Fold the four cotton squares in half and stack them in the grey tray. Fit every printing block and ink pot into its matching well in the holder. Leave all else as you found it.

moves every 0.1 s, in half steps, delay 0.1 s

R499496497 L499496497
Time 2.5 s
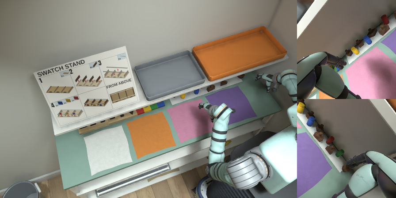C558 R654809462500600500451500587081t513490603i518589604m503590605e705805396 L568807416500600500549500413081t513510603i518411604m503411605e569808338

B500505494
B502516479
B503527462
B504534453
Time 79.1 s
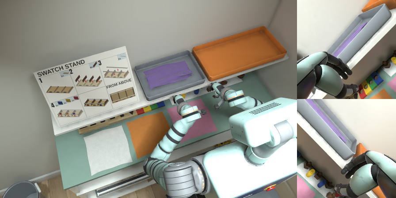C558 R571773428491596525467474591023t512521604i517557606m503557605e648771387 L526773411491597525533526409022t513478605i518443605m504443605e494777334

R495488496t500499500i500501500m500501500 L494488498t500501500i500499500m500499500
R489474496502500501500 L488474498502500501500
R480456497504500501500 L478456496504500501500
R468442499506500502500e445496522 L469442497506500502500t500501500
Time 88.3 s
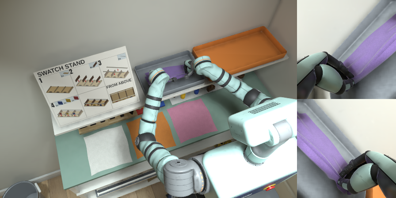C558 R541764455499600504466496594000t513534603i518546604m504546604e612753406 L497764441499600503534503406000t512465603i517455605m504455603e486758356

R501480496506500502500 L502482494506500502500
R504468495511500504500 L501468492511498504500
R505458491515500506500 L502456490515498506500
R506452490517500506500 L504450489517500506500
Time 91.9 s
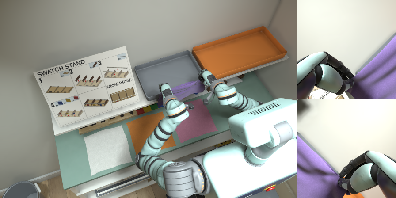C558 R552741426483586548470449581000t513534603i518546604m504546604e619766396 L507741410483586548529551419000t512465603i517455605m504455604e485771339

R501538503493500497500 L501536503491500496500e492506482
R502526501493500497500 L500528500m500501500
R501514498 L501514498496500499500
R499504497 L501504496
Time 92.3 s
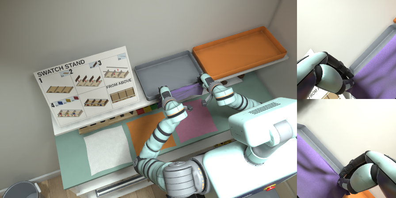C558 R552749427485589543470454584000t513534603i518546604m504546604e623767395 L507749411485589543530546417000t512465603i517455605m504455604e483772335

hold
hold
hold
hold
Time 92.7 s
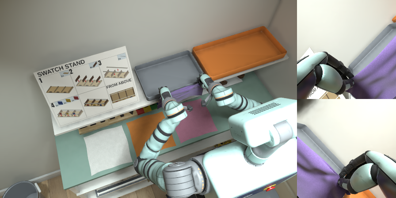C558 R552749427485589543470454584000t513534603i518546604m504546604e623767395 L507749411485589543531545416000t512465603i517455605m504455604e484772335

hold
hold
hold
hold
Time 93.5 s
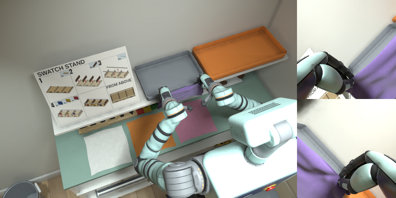C558 R552749427485589543470454584000t513534603i518546604m504546604e623767395 L507749411485589542531545416000t512465603i517455605m504455604e484772335

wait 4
R503498499 L500498500
R500498504 L498498506
R498498512498500499500 L496498511498500499500
R492500527494500500500 L493500525496500499500
R488504538492500499500e500478523 L488502538494500498500
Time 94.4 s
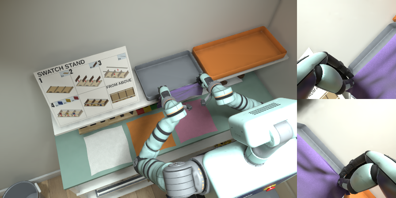C558 R551749429485589542469455584000t513534603i518546604m504546604e623767396 L506749413485590542531544416000t512465603i517455605m504455604e483772335

R486504542493500497500e501474526 L484504543493500497500
R485502544494500498500 L485502544493500497500
R485502544494500498500 L486502542494500498500
R486504542494500498500 L487502540494500498500
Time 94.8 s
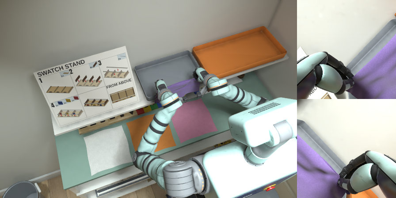C558 R548751438487592537469461586000t513534603i518546604m504546604e623762400 L503751422487592536532539413000t512465603i517455605m504455604e482768341

R488502538494500498500 L486502537494500498500
R488502536494500498500 L486502535494502498500e488476521
R489502534494500498500 L489502534494502498500e488476519
R490502532496500499500 L490504532496500499500
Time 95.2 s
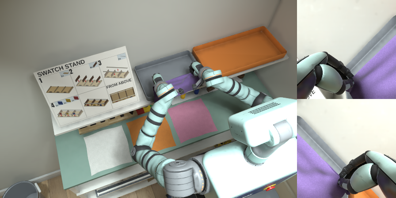C558 R545752447489594532468466588000t513534603i518546604m504546604e621757404 L500752431489594532532534411000t512465603i517455605m504455604e481763346

R490504531496500500500 L489504530498500499500
R490504531496500500500 L489504528496500499500
R491504529496500499500 L491502529496500499500
R491502529496500499500 L490502531496500499500
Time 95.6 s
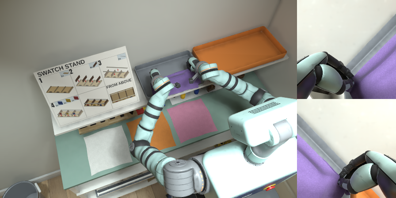C558 R542754455490595528468470590000t513534603i518546604m504546604e619753407 L497754439490595528532530410000t512465603i517455605m504455604e480760350

R491504529496498499500e494476515 L489504528496500499500
R491504529496500499500 L491504529496500499500
R492506527496500499500 L492506527496500499500
R491508522 L491510522
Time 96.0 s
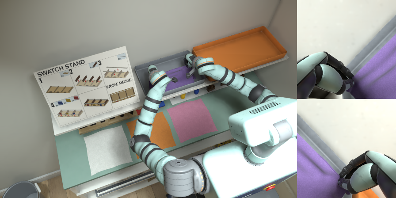C558 R540756462492596525467474591000t513534603i518546604m504546604e617749409 L495756446491597525533526409000t512465603i517455605m504455604e481756354

R492512521498500499500 L493512519498500499500
R495514519496500499500 L495514518496500499500
R495518518496500499500 L495516519496500499500
R495518518496500500500 L495518519496500499500
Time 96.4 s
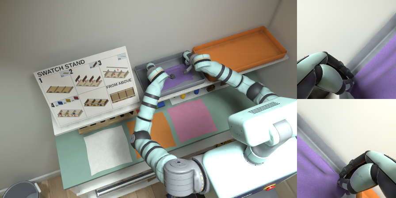C558 R538759467493597522467477591000t513534603i518546604m504546604e615746410 L493759451492597522533523409000t512465603i517455605m504455604e481754356

R495516519496500500500 L494518517496500499500
R493516519496500499500 L494516517
R494516517 L494514517498500499500
R494514515498500499500 L494514517496500499500
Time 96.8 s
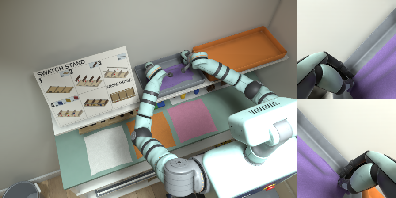C558 R536764472494598519467480592000t513534603i518546604m504546604e612744411 L491764456493598519533520408000t512465603i517455605m504455604e482752358

R496514516498500499500 L494514515
R496514516498500499500 L494514515498500499500
R496512516496500499500 L496512516498500499500
R496512516 L496512516498500499500
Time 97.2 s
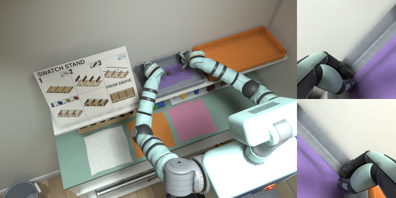C558 R534768476494598517467482593000t513534603i518546604m504546604e609742411 L489768460494598516534517407000t512465603i517455605m504455604e483749361

R496508511 L496508511498500499500
R498502506500500500500 L498502506
L500500500
R503498497 L501498496500500500500
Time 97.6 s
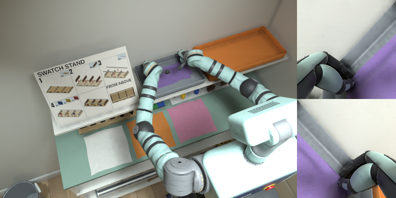C558 R533770479495599515467484593000t513534603i518546604m504546604e606740411 L488771463495599515534516407000t512465603i517455605m504455604e485747363

hold
hold
R499498502498500499500 L499500502498500499500
R498500506496500500500 L498502506496500499500
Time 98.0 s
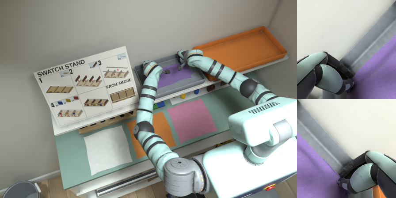C558 R533771479495599515467484593000t513534603i518546604m504546604e607741411 L488771463495599515534516407000t512465603i517455605m504455604e485747363

R499500504 L499500504
hold
hold
hold
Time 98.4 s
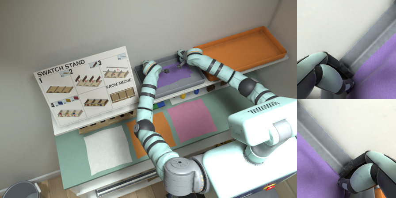C558 R533771480495599513467486593000t513534603i518546604m504546604e605739411 L488772464496599513534514407000t512465603i517455605m504455604e485746364

R503496497 Li500505498
Rt500502499i499498499m500501500 Lt501498500i500502499m500498501
Rt500495501i500504500m500505501 L501496498t501505501i500496500m500494501
Rt499491502i500508501m500508501 Lt500510502i500492501m500491501
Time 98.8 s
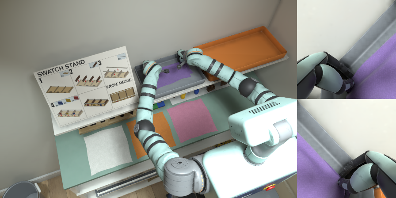C558 R533771480495599513467486593000t513534603i518546604m504546604e605739411 L488771464496599513534514407000t512465603i517454605m504454604e485746364

Rt499490502i500509501 Lt500511502i500491501
Rt500494501i500506501
Lt500504500i500497500
hold
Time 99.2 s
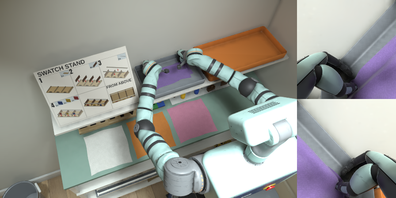C558 R533771480495599513467486593016t513525604i518554605m504554605e605739411 L488771464496599513534514407017t513475605i517445606m504446605e485746364

hold
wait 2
R501494496 L503494499
R501492498502500501500 L503492499502500501500
R503486499504500500500 L501486498504500501500
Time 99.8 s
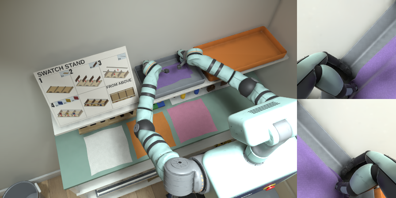C558 R533771480495599513467486593017t513525604i518555605m504554605e605739411 L488771464496599513534514407018t513476604i517445605m504446605e486746364

R503480499504500500500 L501480498504500501500
R501474498506500502500 L501474498506500502500
R502468494507500503500 L501470496507500503500
R504464489509500504500 L504464489509500504500
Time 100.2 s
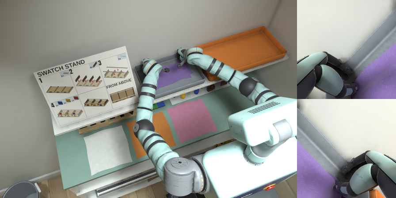C558 R533767481494598517467482593017t513525604i518555605m504554605e606739412 L488768464494599516534517407018t513476604i517445605m504446605e485746364

R507462481509500504500 L508462479509500504500
R513464466509500504500e529512503 L513462466509500504500e481512482
R518466453509500504500 L518466453509500504500
R524472443507500503500 L522470442507500503500
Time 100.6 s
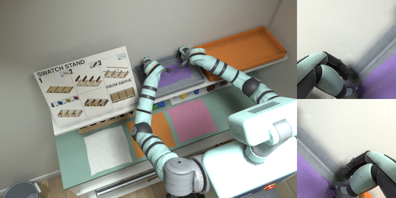C558 R534760477492597524467475591017t513525604i518555605m504554605e611741412 L489760461492597523533525409018t513476604i517445606m504446605e482748361

R528476433506500502500 L525474435506500502500
R531482430506500502500 L531482430506500502500
R535488430 L537488431504500501500
R542494428e533536481 L542494430
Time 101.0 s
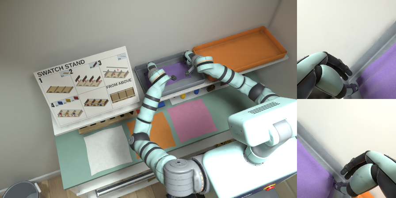C558 R540755463489595529468469589017t513525604i518555605m504554605e618749409 L494755447490595529532531411018t513476604i517445606m504446605e480756353

R545500427501500498500e534536479 L546498430500500500500
R547502428503500499500 L549500429
R547502428 L548502426500500500500e525536473
R547502428 L548502426e529534475
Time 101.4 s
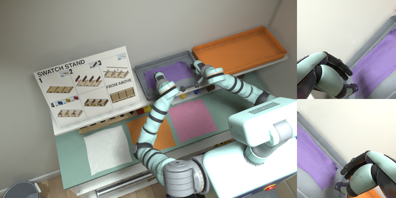C558 R549754448488594531468467589017t513525604i518555605m504554605e626758404 L504755432490595531532533411018t513476604i517445606m504446605e484765347

R545502427500500500500 L547502428499500502500
R544508435 L546508436
R542516446 L544516446500498500500
R538532461497502497500e537522469 L540532462496500499500
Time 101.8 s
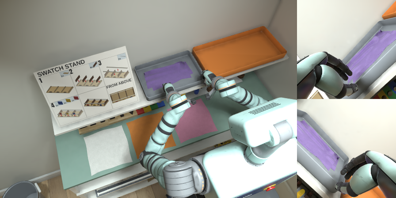C558 R559756433488594532468466588017t513525604i518555605m504554605e632767396 L514756417489594532532534411018t513476604i517445606m504446605e491773341

R535548477493502495500e547514477 L538546478493500497500
R531558491489500496500 L533556491491500496500
R530560499489500496500 L529558498491500496500e503508486
R522544500493500497500 L522544500493500497500e499502491
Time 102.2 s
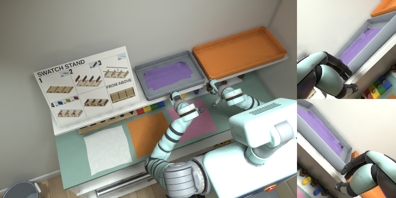C558 R567766427490595528468470590017t513525604i518555605m504554605e642771390 L522766411490595528533530410018t513476604i517445606m504446605e495777335

R513524499496500499500 L513526499494500498500e500502496
R505510498 L506510496
hold
hold
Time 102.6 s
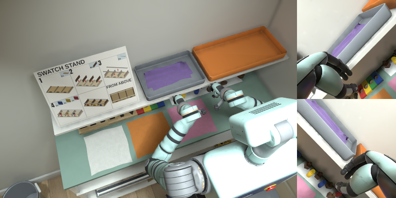C558 R571773427491597525467474591017t513525604i518555605m504554605e648771388 L526773411491597524533526409018t513476604i517445606m504446605e495778334

hold
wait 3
R499498497
hold
hold
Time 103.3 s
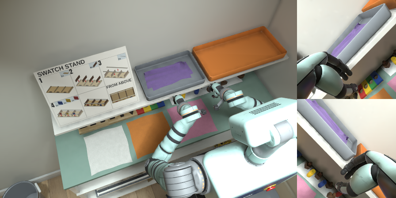C558 R570773427491597525467474591017t513525604i518555605m504554605e648771388 L526773411492597524533525409018t513476604i517445606m504446605e495778334

R496488499 L494488498502500501500
R490476498502500501500 L490476498
R480458497504500501500 L480458497504500501500
R474442496506500502500 L471442497506500502500
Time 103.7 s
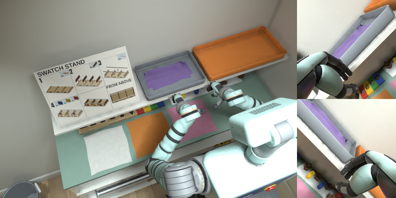C558 R569770428491596525467473591017t513525604i518555605m504554605e646771388 L524769411491596525533526409018t513476604i517445606m504446605e496778334

R470440501506500502500e445492522 L467442502506500502500
R468448511504500501500e449484526 L463450507504500501500
R471462525e458480527 L458462520
R473472537498500499500e470476529 L454474531498500499500
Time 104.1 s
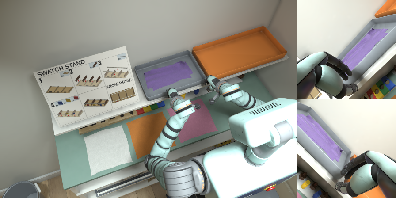C558 R562758430490595528468470590017t513525604i518555605m504554605e634769393 L516758413490595528532530410018t513476604i517445606m504446605e495776338

R474482546496500499500e477470532 L451482539496500499500
R475488553496500499500 L451486543496500499500
R475490555496500499500 L451490545496500500500
R475490553496500499500 L451490543496500500500e462468520
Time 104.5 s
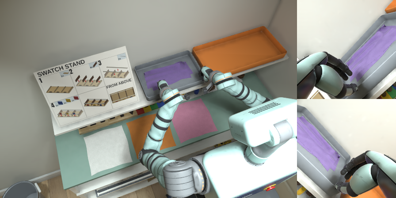C558 R556755441491596525467474591017t513525604i518555605m504554605e628763399 L505755423492597525533526409018t513476604i517445606m504446605e489770343

R478492552 L454494542498500499500e466468517
R481496550498500499500 L459498540498500499500e473472515
R484500547 L468500539498500499500e479474516
R485506546499500502500 L475504537
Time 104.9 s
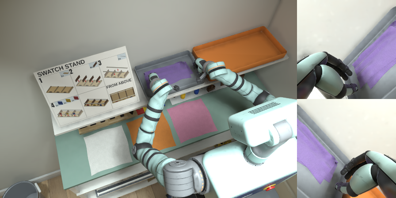C558 R551755453493597522467477592017t513525604i518555605m504554605e624756405 L495755432492597522533523408018t513476604i517445606m504446605e483763348

R487508546497500501500 L477508536498498499500
R487508544 L477510536
R488510538500500500500 L482510531500500500500
R490514531 L484514524500502500500
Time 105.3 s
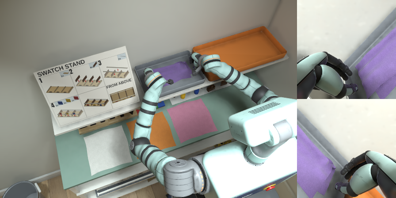C558 R547757463493598520467479592017t513525604i518555605m504554605e622751408 L490757441493598520534521408018t513476604i517445606m504446605e480759351

R495518519500500500500 L490518515
R498522510 L495522509
R499526502 L497524501
R501526498 L499526497
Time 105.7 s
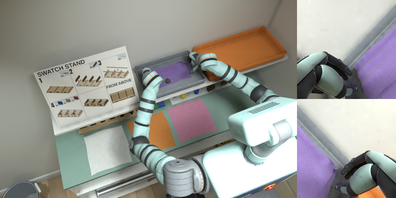C558 R546762468493598520467479592017t513525604i518555605m504554605e620750409 L487762445493598520533521408018t513476604i517445606m504446605e479758351

R501518498 L501518498
R503510499 L501510498
hold
hold
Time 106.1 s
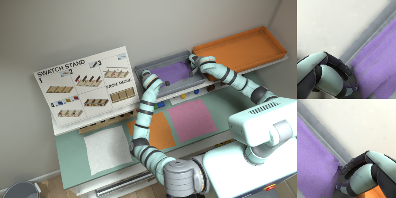C558 R546766468493598520467479592017t513525604i518555605m504554605e621752408 L487766445493598520533521408018t513476604i517445606m504446605e479759350

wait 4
R503496497
hold
hold
R501498498
L503498499
R501500496 L503500497
R503504497 L503504497
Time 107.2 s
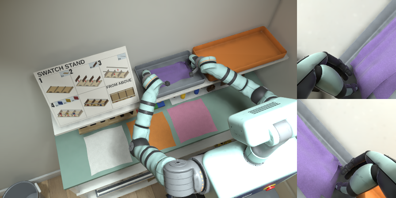C558 R546766468493598520467479592017t513525604i518555605m504554605e621752408 L487766445493598520533521408018t513476604i517445606m504446605e479759350

R503510499 L507510498
R503514499 L510514497
R503514499 L506514496
R503512499 L503512497
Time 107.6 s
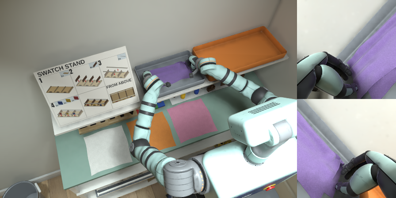C558 R546769468493598520467479592017t513525604i518555605m504554605e622753407 L488769445493598520533521408018t513476604i517445606m504446605e480760349

R501510496 L501510498
R501508496e506496502 L501508498
R501504498e503496503 L501506498
R500504500t500498500
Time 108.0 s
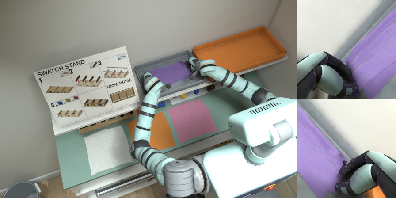C558 R546771467493598520467479592016t513526604i518555605m504554605e623753407 L489771445493598520533521408017t513475604i517445606m504446605e480761348

R500504500 L500506500
Lt500502501
Rt500496501 Lt500503502
hold
Rt500495502 Lt500504502
L500506500
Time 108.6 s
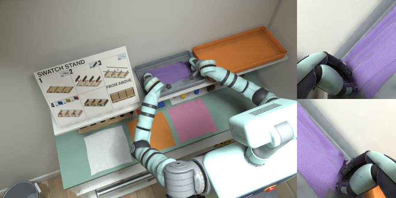C558 R546772467493598520467479592015t513526604i518555605m504554605e623753407 L489771444493598520533521408015t512473604i517445606m504446605e480761348

R499504497t500494502 L501506498t500505501
R500504494 L504506495
R500504489t500493501 L507506492t501506501
R501504487 L508506490t501508501
R501504485t500491501 L508504490t502509501
